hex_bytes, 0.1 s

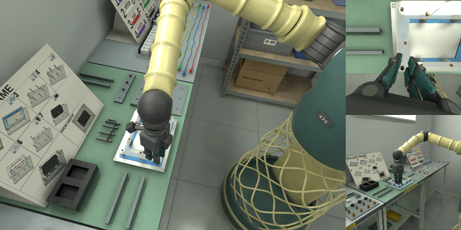R -16 642 354, 0 100 0, 49 0 87, 18. Base. Camera 1568, 5 77 63, 100 -6 0

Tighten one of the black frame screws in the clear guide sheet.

7F97E98017FD800579D6C800800800
